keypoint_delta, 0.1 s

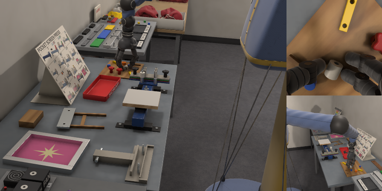R -57 771 2049, 0 100 -1, -87 -1 -49, 27, tips 0 -26 177, 15 27 179, -15 22 178. Base. Camera 801, 2 42 91, 100 -5 0

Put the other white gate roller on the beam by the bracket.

R501502500492500497509501506t500505500i500493499m500495500 B500500500
